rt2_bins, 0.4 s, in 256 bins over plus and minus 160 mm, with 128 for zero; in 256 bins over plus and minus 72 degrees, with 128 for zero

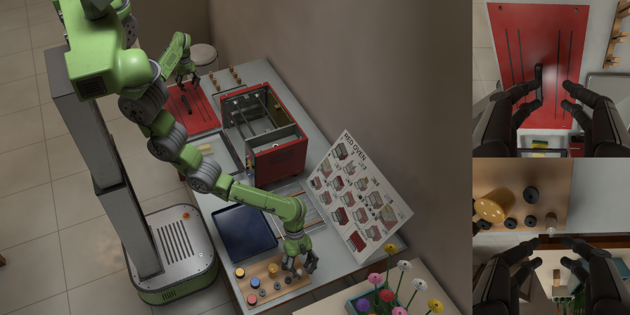R 413 -629 84, -1 -45 -90, 100 0 0, 31, tips 18 -24 146, 18 23 147, -18 23 146, -18 -23 147. L 344 423 121, 0 0 -100, 100 0 0, 34, tips 19 25 147, 18 -25 147, -18 -25 146, -18 25 147. Base. Camera 29 -1133 1442, 21 60 -77, 93 -37 -5

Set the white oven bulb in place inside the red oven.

0 129 131 106 111 128 128 191 128 128 128 128 128 128 128 128 128 128 128 128 128 129 128 128 128 128 187 128 128 128 128 128 128 128 128 128 128 128 128 128 128 128
